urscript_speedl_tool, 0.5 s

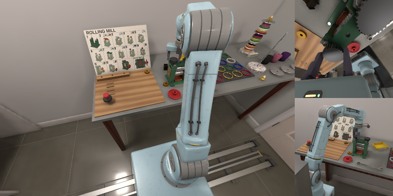R 184 381 603, 1 100 0, 93 -1 -36, 54. Base. Camera 557, 0 78 63, 100 0 0

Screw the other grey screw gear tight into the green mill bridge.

speedl(in_tool([0.014, 0.003, 0.000, 0.01, 0.00, -0.54]), a=5)
rq_move(52)
set_base([0.000, 0.000, 0.000])
